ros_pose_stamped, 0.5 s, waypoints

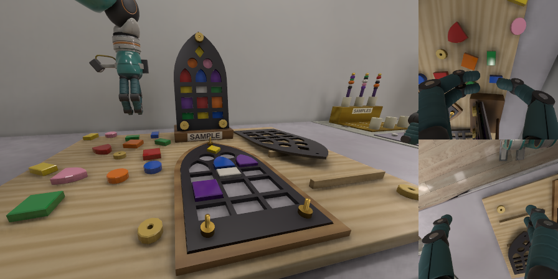R 375 -299 931, 0 0 -100, 0 100 0, 126, tips 0 -75 146, 12 74 147, -12 74 147. L 612 224 913, 0 0 -100, 95 30 0, 25, tips 0 22 130, 12 -21 130, -12 -20 130. Base. Camera 192 5 981, 95 5 -31, 6 -100 0
right_pose: {position: {x: 0.3745, y: -0.2995, z: 0.9310}, orientation: {x: -0.001, y: -1.000, z: 0.000, w: 0.000}}
right_gripper: {position: 0.1261}
right_thumb: {thumb_x: 0.0000, thumb_y: -0.0749, thumb_z: 0.1456}
right_index: {index_x: 0.0115, index_y: 0.0736, index_z: 0.1467}
right_middle: {middle_x: -0.0115, middle_y: 0.0736, middle_z: 0.1467}
left_pose: {position: {x: 0.6115, y: 0.2240, z: 0.9128}, orientation: {x: 0.593, y: 0.805, z: -0.001, w: 0.001}}
left_gripper: {position: 0.0253}
left_thumb: {thumb_x: 0.0000, thumb_y: 0.0220, thumb_z: 0.1298}
left_index: {index_x: 0.0115, index_y: -0.0205, index_z: 0.1303}
left_middle: {middle_x: -0.0115, middle_y: -0.0204, middle_z: 0.1304}
base: {forward: 0.0000, left: 0.0000, turn_left: 0.000}

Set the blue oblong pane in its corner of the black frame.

right_pose: {position: {x: 0.3747, y: -0.2995, z: 0.9309}, orientation: {x: -0.001, y: -1.000, z: 0.000, w: 0.000}}
left_pose: {position: {x: 0.6285, y: 0.2083, z: 0.8863}, orientation: {x: 0.596, y: 0.803, z: -0.001, w: 0.002}}
left_gripper: {position: 0.0391}
left_thumb: {thumb_x: 0.0000, thumb_y: 0.0290, thumb_z: 0.1298}
left_index: {index_x: 0.0115, index_y: -0.0275, index_z: 0.1303}
left_middle: {middle_x: -0.0115, middle_y: -0.0274, middle_z: 0.1304}
base: {forward: -0.0001, left: -0.0001, turn_left: 0.000}
